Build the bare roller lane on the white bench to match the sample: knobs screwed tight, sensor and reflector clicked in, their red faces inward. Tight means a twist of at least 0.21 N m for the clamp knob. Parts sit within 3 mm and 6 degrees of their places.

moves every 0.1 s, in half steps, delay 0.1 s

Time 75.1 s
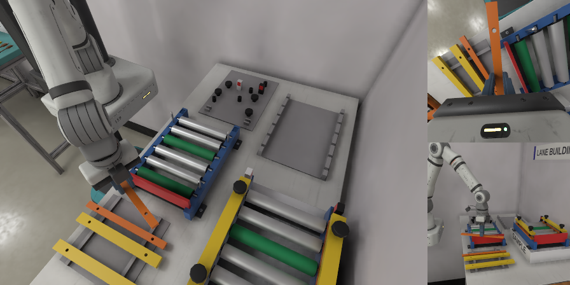C551 R438630322500600499576500565017e407510383

R512482557502538501500
R512488560500540500500
R511492561501540498500
R510494560501538498500
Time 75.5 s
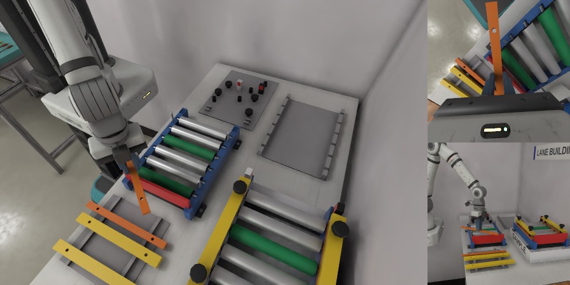C551 R441626335500600499592500538017e405506395

R511496558500538500500
R512496560500540500500
R511494561500540500500
R510494560500540500500
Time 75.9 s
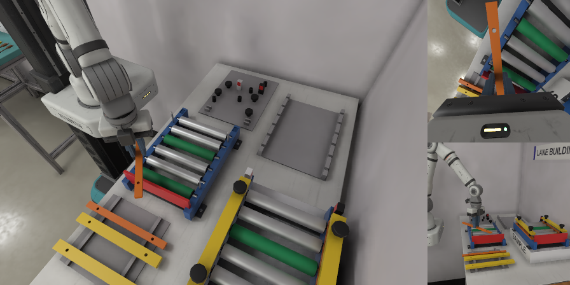C551 R443626347500600499599500512017e403503402

R511496558500538500500
R512496560501540498500
R512498560501540498500
R510502560502540501500
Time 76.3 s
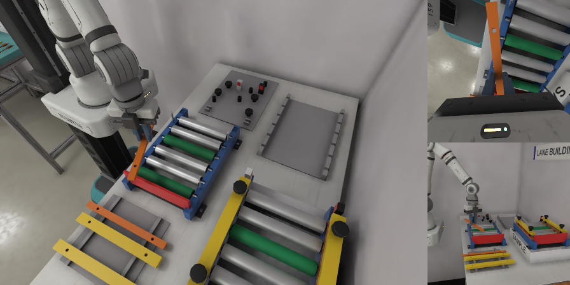C551 R446625359500600499599500484017e401502409

R511510558502538501500
R510518553500536500500
R507524538501530498500
R504524521501522498500
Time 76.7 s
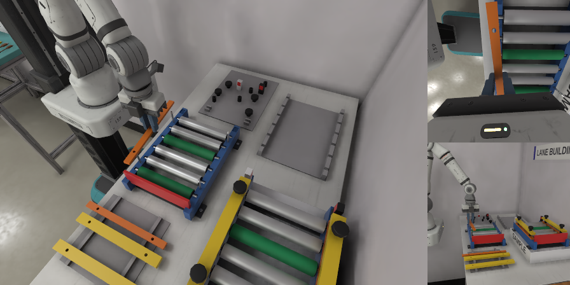C551 R448628369500600500592500461017e401501412

R501518508500512500500
hold
hold
R500498500
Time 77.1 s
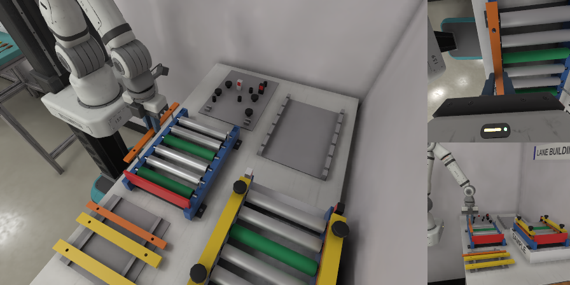C551 R448631371500600500590500456017e402501411

hold
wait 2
R502500501
R502504501
R502508501
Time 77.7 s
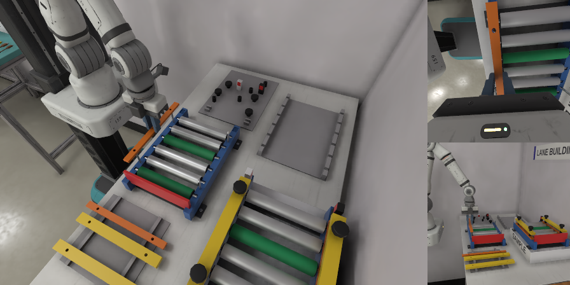C551 R448631371500600500590500456017e403502411

R500512500
R500518500
R500522500
R500516500
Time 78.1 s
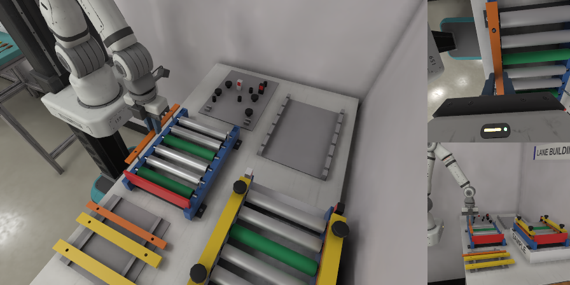C551 R448634371500600500590500456017e405502408

R500506500
hold
hold
hold
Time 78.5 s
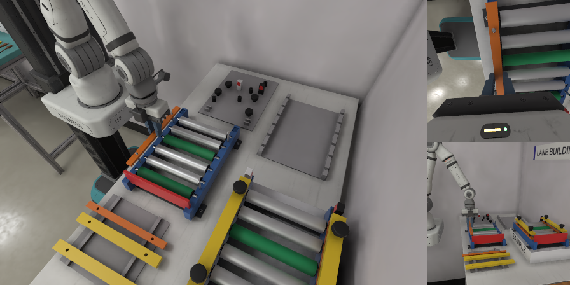C551 R448635371500600500590500456017e406503408

hold
R501500498
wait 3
R501512498
R501526498
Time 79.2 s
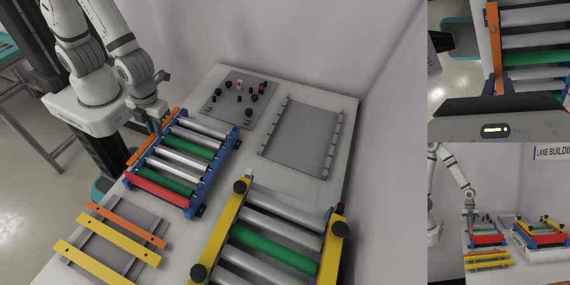C551 R448636371500600500590500456017e406503407

R501536498
R500534500
R500526500
R500518500
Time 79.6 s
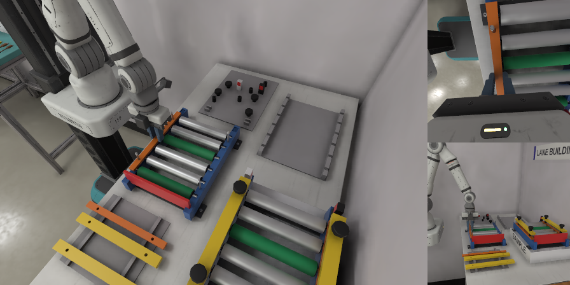C551 R448642370500600500590500456017e411504404

hold
hold
R500502500500500500510
R500502500500500500506
hold
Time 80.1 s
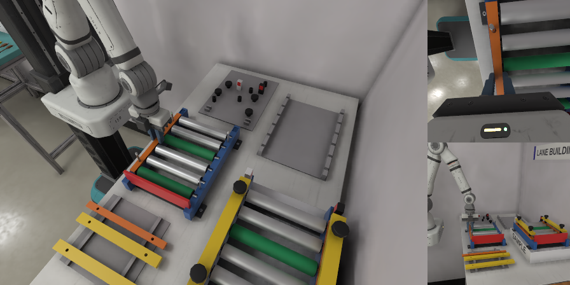C551 R448644370500600500590500456021e412505402

hold
R500498500
R500488500
R500476500500498500500
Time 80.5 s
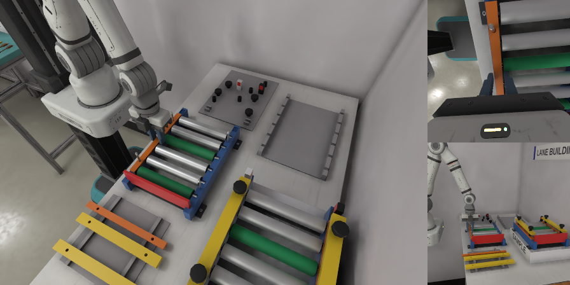C551 R448644370500600500590500456023e412505402

R498454493500486500500
R496440485500474500500
R494438465500464500500
R489450452500462500500
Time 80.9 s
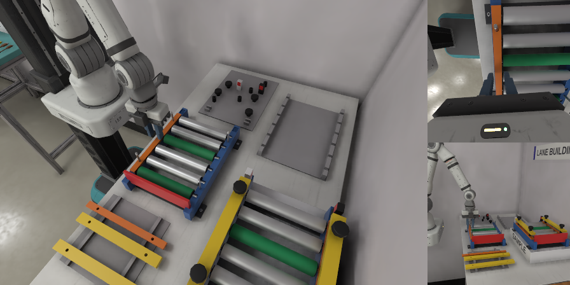C551 R448634368500600500594500467023e405502408

R486466439500460500500
R484480435502460501500
R484492432502460501500
R485498431500460500500
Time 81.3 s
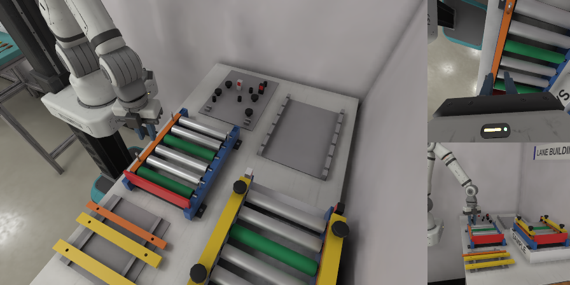C551 R445628358500600500600500490023e403502406

R486502429498460499500
R483502430500460500500
R483504430499460502500
R483504430499462502500
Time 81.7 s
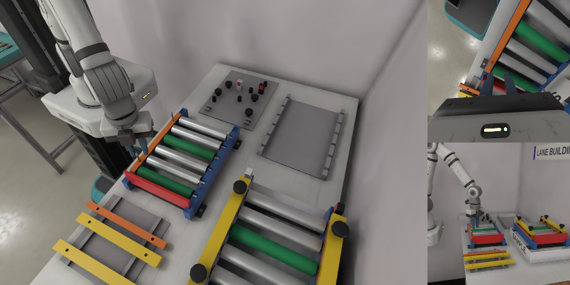C551 R442628342500600501598500522023e405505396

R484502432498462499500
R484502432500460500500
R485502431500460500500
R485506431499460502500
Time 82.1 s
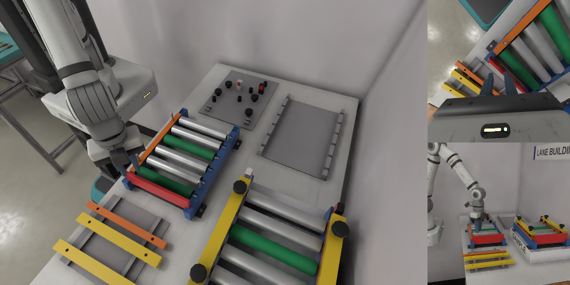C551 R438629329500600501588500547023e406508388

R484510432498460499500
R482518434498460499500
R484530438500462500500
R488544443499462502500
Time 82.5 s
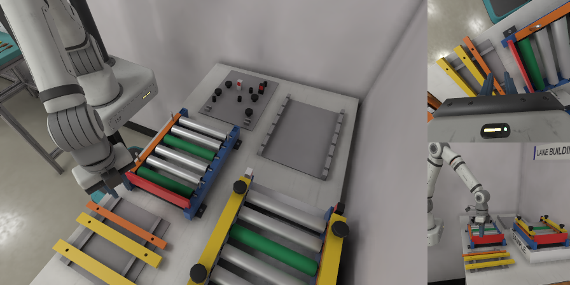C551 R436631317500600500574499567023e406512381

R491560456500462500500
R491568468498462499500
R493562482498468499500
R499546492497478500500
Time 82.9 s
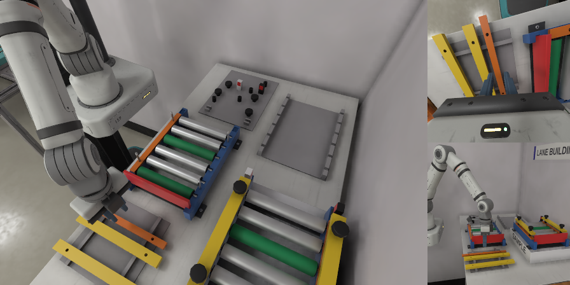C551 R433644307500600500551499586023e409520367

R501526498500488500500
R500510500500496500500
hold
hold
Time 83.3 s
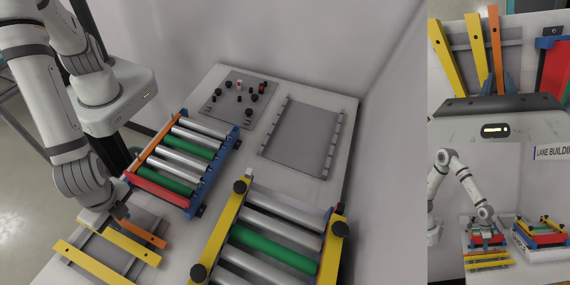C551 R433648306500600500544500590023e410522365

hold
R502512501
R502522501
R499526502
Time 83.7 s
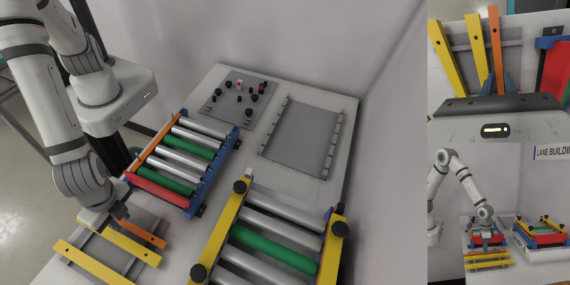C551 R433650306500600500545500589023e410523364

R500520500
hold
R500504500
hold
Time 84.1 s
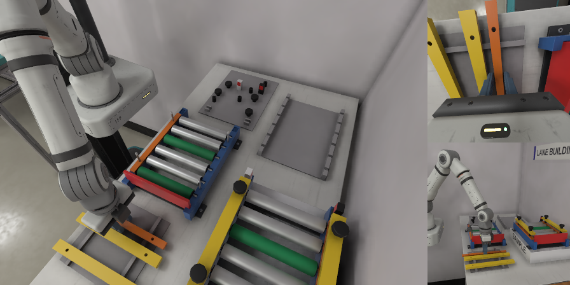C551 R433653306500600500545500589023e411524363

R500500500500500500477
hold
hold
hold
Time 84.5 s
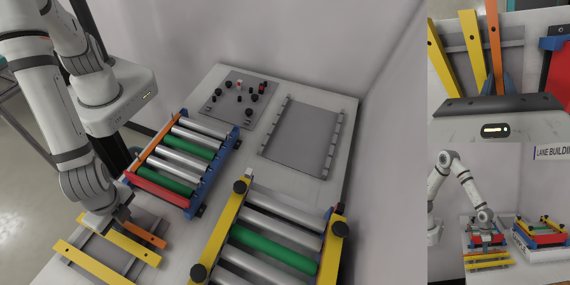C551 R433653306500600500545500589018e411524363

hold
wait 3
R498482499
R500460500500502500500
R503434502500514500500
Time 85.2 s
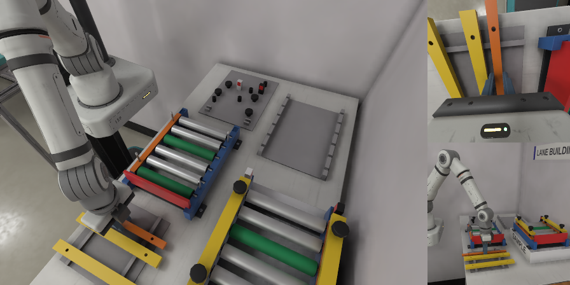C551 R433650306500600500545500589017e410523365

R510422507500528500500
R520418513500536500500
R530426520500540500500
R541440529500540500500
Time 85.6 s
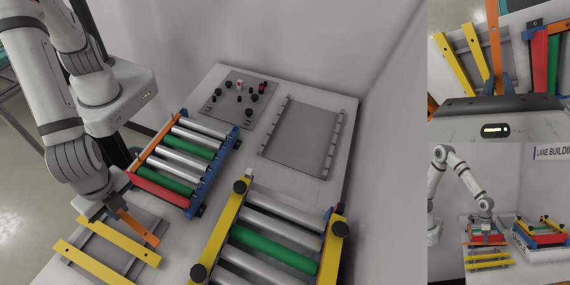C551 R436636308500600500561500579017e409517371

R549456535500540500500
R555470540500538500500
R560482540500538500500
R561490542500540500500
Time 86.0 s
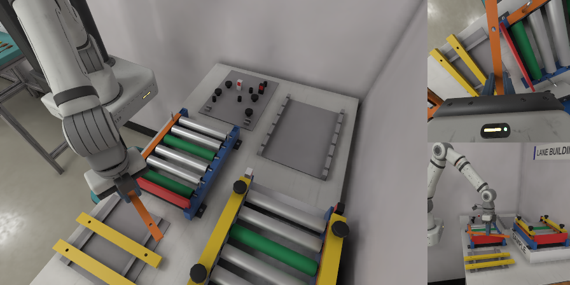C551 R448628316500600499582501557017e411513381

R563494543500540500500
R563494543501540498500
R561494542501540498500
R561496542501540498500
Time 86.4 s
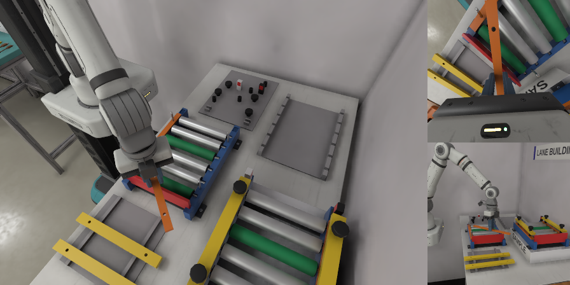C551 R459627323500600500594500535017e415512384

R561496542500538500500
R561496542500538500500
R561494542500540500500
R560496543500540500500
